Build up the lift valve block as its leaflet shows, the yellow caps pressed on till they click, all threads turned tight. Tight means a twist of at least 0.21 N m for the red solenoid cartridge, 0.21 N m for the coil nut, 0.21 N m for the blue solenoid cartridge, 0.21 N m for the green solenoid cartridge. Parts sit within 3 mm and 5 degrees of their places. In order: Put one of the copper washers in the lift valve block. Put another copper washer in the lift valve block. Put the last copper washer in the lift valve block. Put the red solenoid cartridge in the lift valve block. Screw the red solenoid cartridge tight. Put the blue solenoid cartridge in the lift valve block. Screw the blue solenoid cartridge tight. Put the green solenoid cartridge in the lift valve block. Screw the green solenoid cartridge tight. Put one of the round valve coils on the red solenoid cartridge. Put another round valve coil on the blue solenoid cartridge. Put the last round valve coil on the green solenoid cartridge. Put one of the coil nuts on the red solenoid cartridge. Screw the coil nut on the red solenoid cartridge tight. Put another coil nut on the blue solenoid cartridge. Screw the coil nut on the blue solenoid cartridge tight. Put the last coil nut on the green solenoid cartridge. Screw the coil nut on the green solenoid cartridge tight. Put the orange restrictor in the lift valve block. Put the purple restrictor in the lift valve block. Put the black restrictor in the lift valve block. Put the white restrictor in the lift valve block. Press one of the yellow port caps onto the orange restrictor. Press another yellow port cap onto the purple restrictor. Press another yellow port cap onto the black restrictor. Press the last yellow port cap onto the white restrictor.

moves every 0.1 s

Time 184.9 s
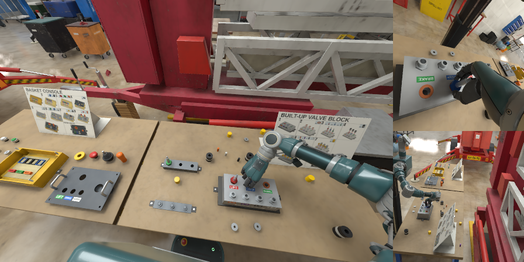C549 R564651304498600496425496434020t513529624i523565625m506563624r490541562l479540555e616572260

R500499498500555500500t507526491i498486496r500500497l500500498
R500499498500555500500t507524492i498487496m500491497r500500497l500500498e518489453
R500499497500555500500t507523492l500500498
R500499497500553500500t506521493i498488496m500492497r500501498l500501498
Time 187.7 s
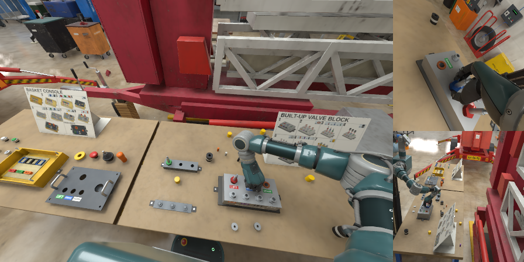C549 R564650303501600496543496410026t515525624i524566626m506566625r490540566l479539559e604572279

R499500500501501499500t502525492i498487496m500490496r500500497l500500497
R499500499501508499500t504532487i498483494m500486494r500500497l501500497
R500500499500519500500t504528490i498485495m500488495r500500497l501500497
R501500499500525500500t505530488i497483494m500488495r500500497
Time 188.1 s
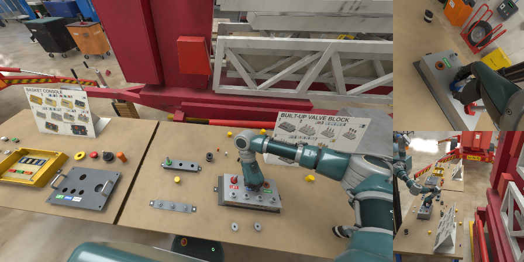C549 R564651303502600496531496405021t513528623i524565625m506564624r490540562l479539556e605572278

R500499499500527500500r500500497l500500498
R500499499500527500500t508530488r500500497l500500498
R500499499500528500500m499487494l500501498
R500499499500528500500r500501498l500501498e510499487
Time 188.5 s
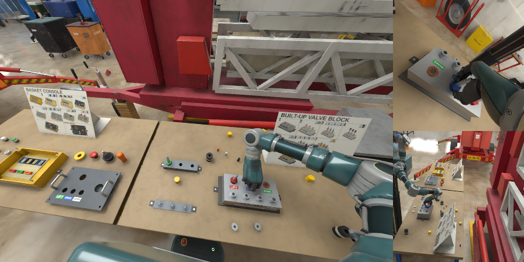C549 R564651304500600496492496400021t512529623i524565625m506564624r490540559l479539553e608574273

R500499499500527500500
R500499499500527500500
R501499499500528500500t509530488m500488495r499501499l500501499
R501499499500528500500
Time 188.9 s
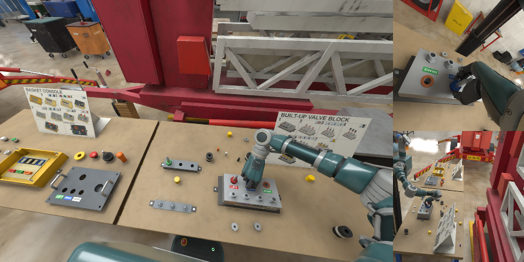C549 R564650304499600496453495412020t512529623i524565625m505563624r490541557l479540552e612574267

R501499498500527500500
R501499498500527500500r500501499l500501499e511496481
R500499498500527500500
R500499498500528500500
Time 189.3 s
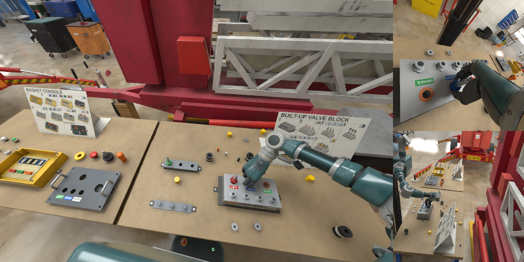C549 R564651304497600496423496437020t513529623i524565625m505563624r490542556l478542551e616573259

R500499498500528500500
R500499498500527500500
R500499498500527500500
R500499498500528500500
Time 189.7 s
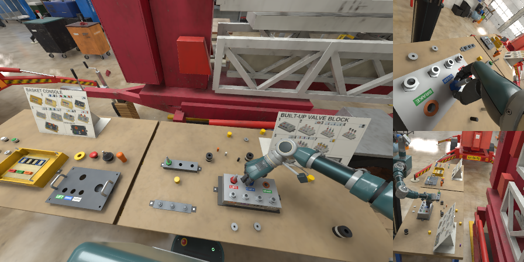C549 R564651304496600497404496472020t513529623i524565625m505563624r490542556l478542551e620572249

R500499498500528500500t510530488i498482494r500501499e509490477
R500499498500527500500
R499499497500527500500
R499499497500527500500
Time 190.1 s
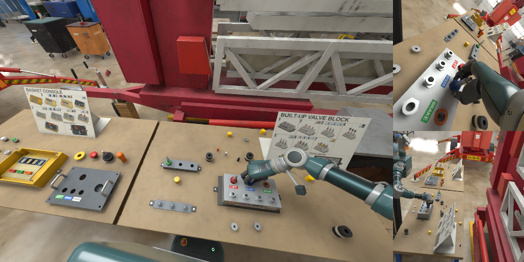C549 R564651304496600499401496512019t513530623i526565625m505562624r490543555l478542550e623569240

R498499497500528500500
R498499497500528500500
R499499497500528500500t514529488i495482493m500489495
R498499497500522500500
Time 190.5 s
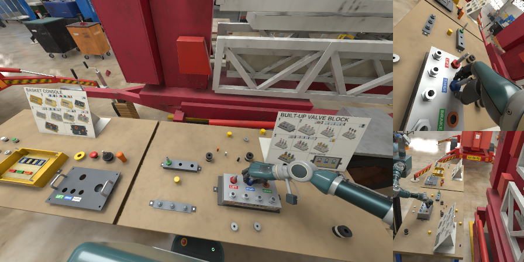C549 R564651304497600500413497549018t509531623i526564625m506563624r490543555l478542550e625566233

R498499498500515500500
R498499498500512500500t518529487
R498499499500496500500
hold
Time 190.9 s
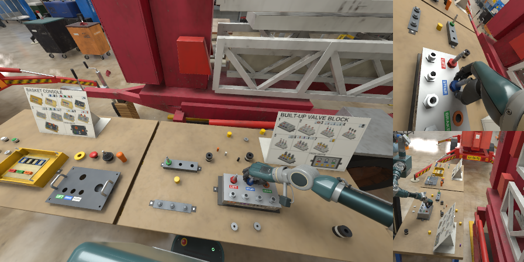C549 R564651305497600500418497558018t509531623i524565625m506563624r490543555l478542550e625565232

R498499499t519529487i496481493
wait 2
Rt512517495i498489497m500494498
R498498498t501502500i500499500m500499500
R498497498t500499500i500501500m500501500
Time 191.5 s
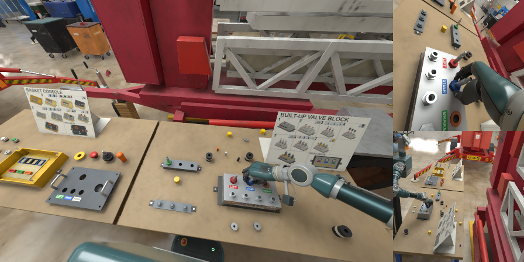C549 R564651305496600500416497555020t509529623i524565626m506563624r490543555l478542550e625565232

R498496498t501499500i500501500m500501500
R498488498t501499499i500502499m500502499
R499477499t501498500i500502500m500502500
R499463499t503492500i500508500m500508500r500499502l500499501
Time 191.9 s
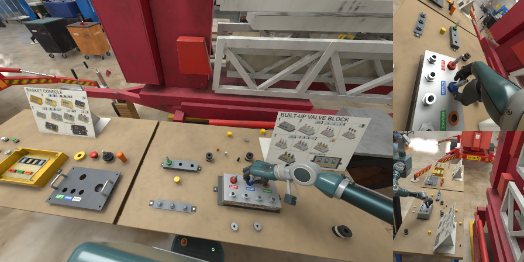C549 R564646304496600500417497555024t510527623i525568625m506565624r490543555l478542550e626563231

R496452500t504492501i499506500m500508501r500498506l501498505
R484450504500498499500t504495501r500499504l500498504
R470455508500496499500r500499507l501499506
R454469513500494500500
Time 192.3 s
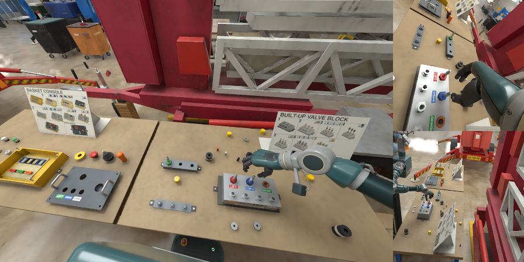C548 R558626307497600501415497553039t514520624i524574625m506573625r490541561l478540555e626560231

R445483516500493500500m500501500r500499504l501499504e492509548
R440494517500493499500t501500500l500500502e487509557
R440499517500492499500r500500501l500500501
R440503517500491499500
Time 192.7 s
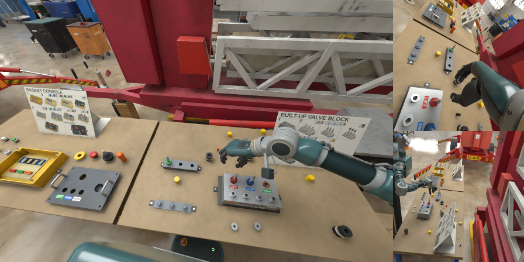C549 R534621314498600500410498543039t515520624i524574625m506574625r490540565l479539559e620564255

R440505517500491500500
R440507516500491500500
R440508516501491500500e460511550
R441509517501491499500e457509546
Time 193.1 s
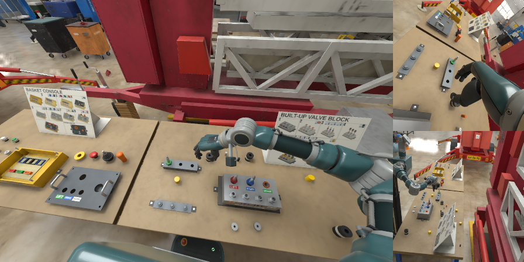C549 R509625321499600499405499531039t515520624i524574625m506574625r490540566l479539559e605570278

R441510517501492499500e453509542
R441511516501492500500e450510537
R442511517501492500500
R444512516501493500500
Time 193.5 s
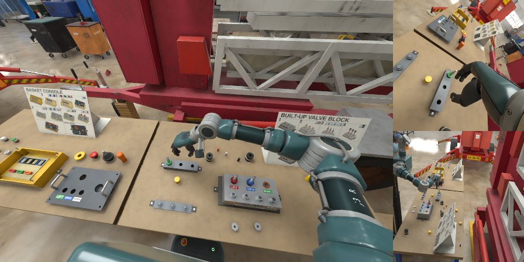C549 R484630329500600500402500519039t515520624i524574625m506574625r490540566l479539559e583574295

R446513515501494500500
R454514513501495500500
R465516510501497500500
R481517506
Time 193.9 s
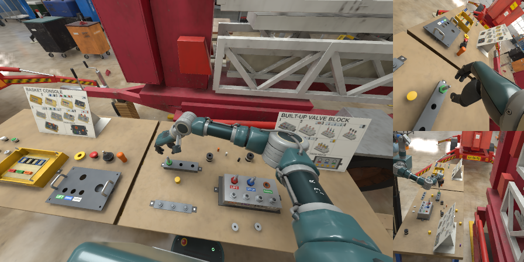C549 R465636334501600500401501511039t515520624i524574625m506574625r490540566l479539559e563579301

R494516502e492506500
R500510500
hold
hold
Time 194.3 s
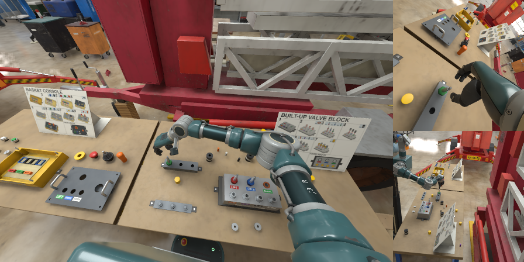C549 R463640335500600500401500511039t515520624i524574625m506574625r490540566l479539559e560580302

hold
R501506496
R502513494
R502524495
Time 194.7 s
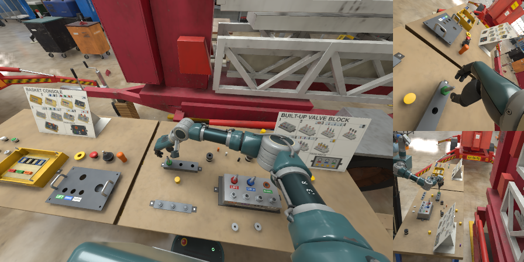C549 R464644334500600500401500511039t515520624i524574625m506574625r490540566l479539559e561582301

R500532498
R499534499
R499529499
R499522499
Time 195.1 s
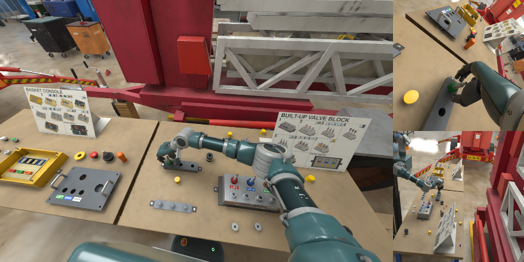C549 R464658333500600500401500511039t515520624i524574625m506574625r490540566l479539559e559589298

R499516499t500502500i500498500m500498500
R500509499t500504500i500496500m500496500
R500504500i500496500m500496500
Rt500504500i500496500m500496500
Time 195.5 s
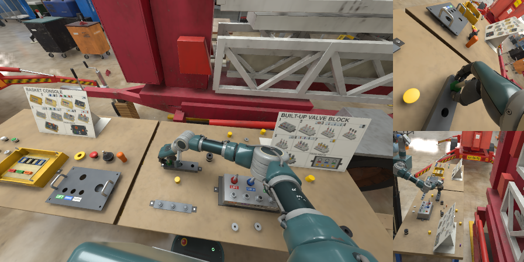C549 R464661334500600500401500511032t515523624i524570625m506570625r490540566l479539559e558592297

Rt500503500i500496500m500496500
Rt500503500i500496500m500496500
Rt500499500i500496500m500496500
Ri500501500m500496500
Rt500507499i500498499m500498499
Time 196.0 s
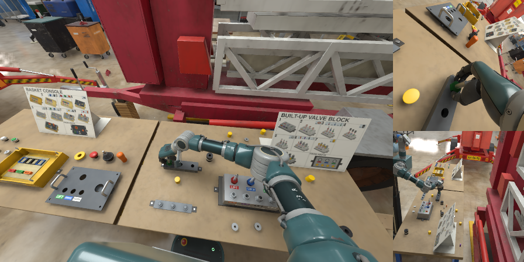C549 R464661334500600500401500511027t515524624i524566625m506565625r490540566l479539559e558592297

Rt501516496i499494498m500496498r500500497l500500498
Rt502522494i499491498m500493497l501500497
R499498499t502519495r500500497
R499492499i499490498m500491497r500500497l501501497
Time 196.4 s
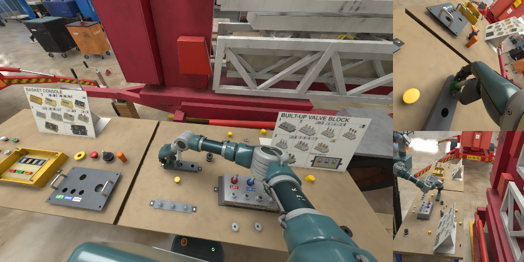C549 R464661334500600500401500511024t515527624i524566625m506566625r490540562l479539557e558592297

R499484499i499490497r500500497e503490505
R500474499r500500497l500500498e506485507
R503467499500499500500r500500497l500500498e510483506
R521467501500498501500e524483501
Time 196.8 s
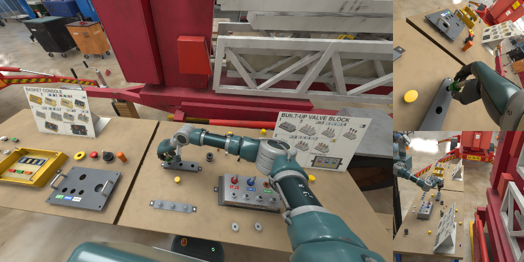C549 R465649334500600501401500510024t515527624i524565625m507566625r490540559l479540553e561586299

R541472502500497500500r500501498l500501498
R554479502500496500500
R556484500499495500500
R557487498499494500500r499501499l500501499
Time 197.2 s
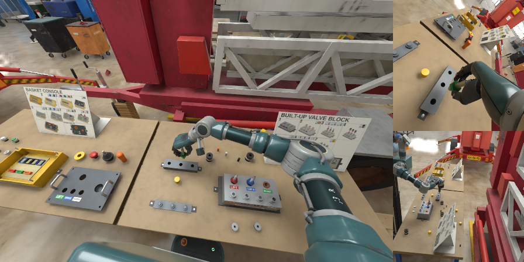C549 R488641335500600500400499504024t515527624i524565625m507566625r490541557l479541552e578581295

R556487496500493500500e539492480
R556488494500493499500e537490479
R556489493499493499500r500501499e535490477
R556489491499492500500e533491475
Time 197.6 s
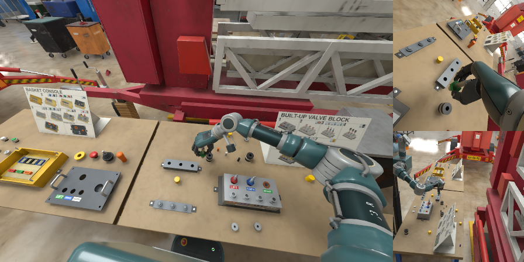C549 R512636333499600500400499494024t515527624i524565625m507566625r490542556l478542551e595577286

R555490488500492500500e531492473
R555490485500492499500e529493471
R555490483499492499500e527490471
R554489481499493499500
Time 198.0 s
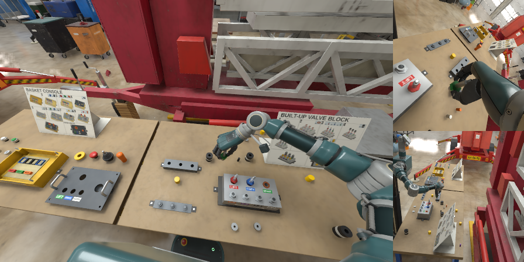C549 R536631327499600500402499482024t515527624i524565625m507566625r490543556l478542551e608573273

R553490479499493500500
R552492476499492500500
R551494475500492499500
R550497472500493499500t503519494m499491496e518488465
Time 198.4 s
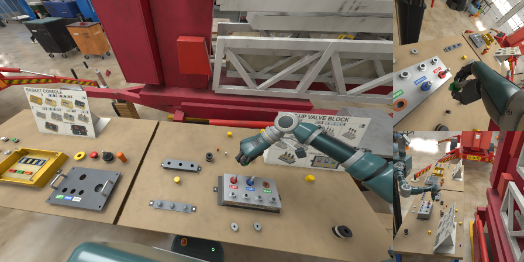C549 R559628317499600501404499471024t515527624i524565625m507566625r490543556l478542551e617569259

R549500470499494499500
R548506470499495500500
R543514471499495500500
R532522477500496499500
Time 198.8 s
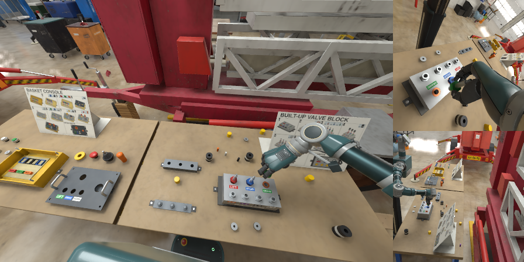C549 R579632305499600500407499464023t516527624i524565625m506565625r490543556l478542551e623566244

R519528484500497499500
R508526492
R502519497
R499509500
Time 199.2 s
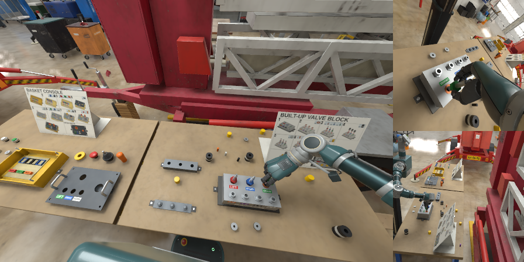C549 R582642302499600500407499462023t516527624i524565625m506565625r490543556l478542551e623568241

hold
R498499499
hold
hold
R499499499
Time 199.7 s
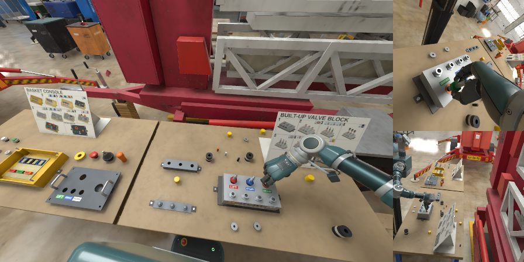C549 R582643302499600500407499462023t516527624i524565625m506565625r490543556l478542551e623569241

R499500499499500500500
R498502500498500499500
R497503500497500499500
R498504500
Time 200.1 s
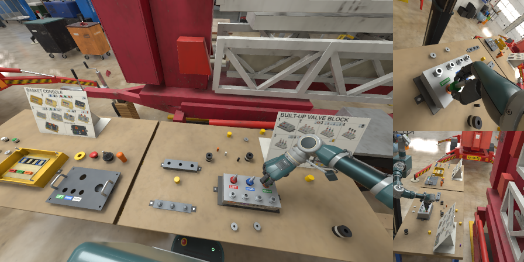C549 R582644302500600497407499462023t516527624i524565625m506565625r490543556l478542551e623569243

R499505500
R499505499
R499505499
R498505499e500498503
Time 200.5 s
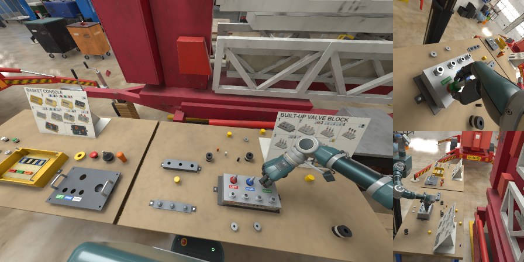C549 R582646302500600497407499463023t516527624i524565625m506565625r490543556l478542551e622570244

R498505499e500498503
R499504499e499503502
R499505499e499503501
R499505499
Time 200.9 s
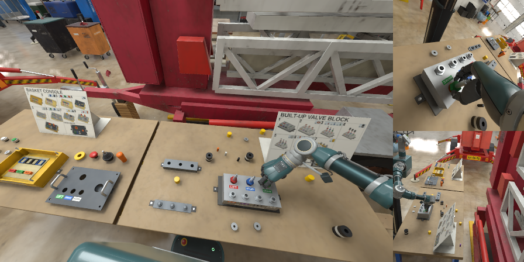C549 R582649302500600497407499462023t516527624i524565625m506565625r490543556l478542551e622570244

R499504499
R499504499
R499499499
hold
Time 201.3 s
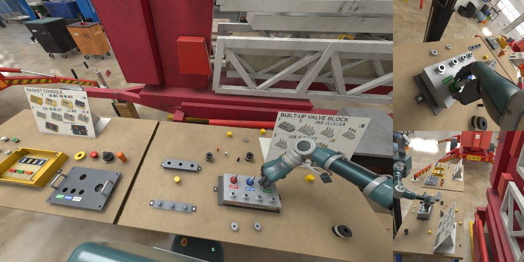C549 R582649302500600497407499463023t516527624i524565625m506565624r490543556l478542551e622571245

hold
Rt501518495i498490497m500492497
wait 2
R499499499500519500500t502522494i498488497m500491497
R499499499500538500500t502526491i498486496m499489496
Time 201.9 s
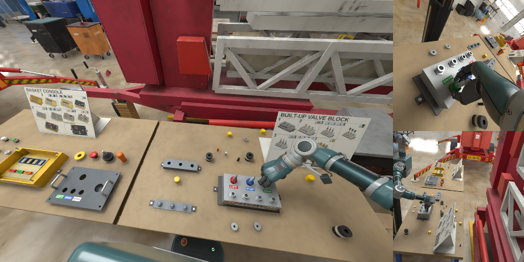C549 R582649302500600496404499472023t515527624i524565625m507565625r490543556l478542551e623570242

R500499499501546501500t503527491m499488496
R500499499501547501500m499488495
R499499500500547501500m500487495
R500500500500546500500
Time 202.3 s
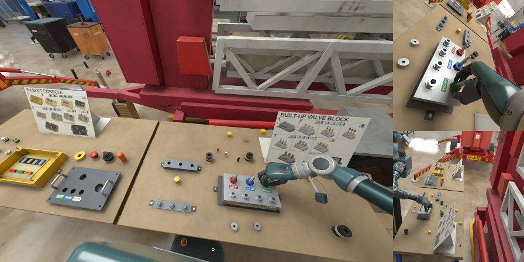C548 R582649302498600497408499540023t514528624i523565625m506566625r490543556l478542551e626565227

R500500499500539500500t504523492i498487496m500488495
R499499499501531500500t504522493i498488496m499489496
R499500499501527500500t503521493
R499499499501521501500t503520494i499489496m499490496
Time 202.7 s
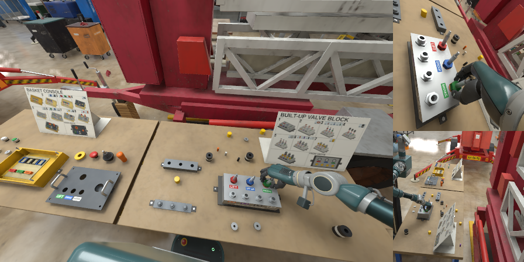C548 R583649302497600499439499579023t515528624i523565625m506565625r490543556l478542551e626560220

hold
R498499499500503500500
hold
Rt503523492i497486496m500490496
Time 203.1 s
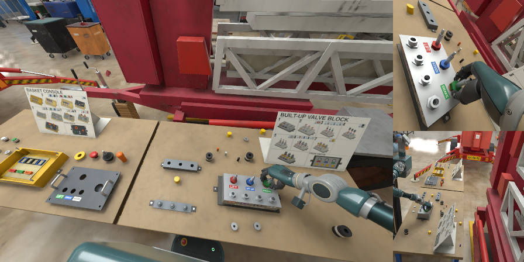C549 R583649302497600500447499585022t515528624i524566625m505565625r490543556l478542551e626559219

Rt503524492m500489496
Ri497485495
hold
R497499499
Rt503523492i498486495m501490496
hold
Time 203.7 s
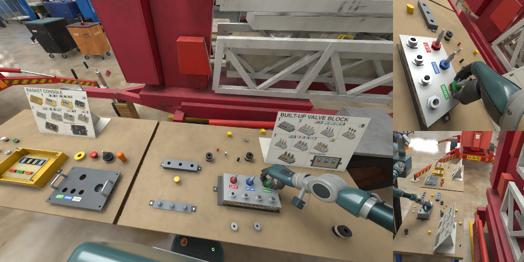C549 R583649302497600500447499585022t515528624i523565625m506564625r490543556l478542551e626559219

Rt503522493i498487496m501491496
hold
R497499498500499500500t502518495i499490497m500493497
R497500498500490500500t501507498i500496499m500497499
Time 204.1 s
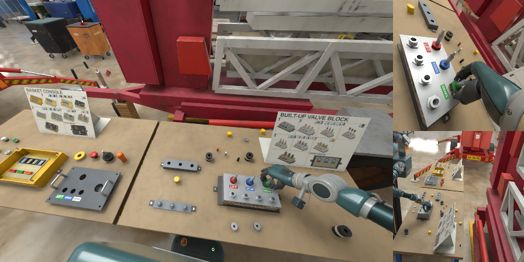C549 R583649302497600500445499583023t514528624i524565625m506565625r490543556l478542551e626559219

R497500499500480499500t500499500i500501500m500499500
R497499499500475499500m500501500
R498499499499474500500t501499500i499502500
R497500499500466500500t501498500i500502500m500502500e499509521
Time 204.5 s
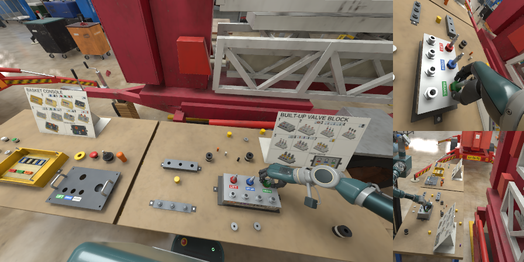C548 R582649302498600498418499557028t515525624i523568625m506567625r490543556l478542551e626562223

R498500499500455500500t500495500i500505500m500505500r500500501l500500501
R498499500500448499500t500495500i500505500m500506500r500500503l501498503
R498500500500446499500t500497500i500503500m500504500r500499503l501497504
R498500500500446499500r500498506l501497504e490514544
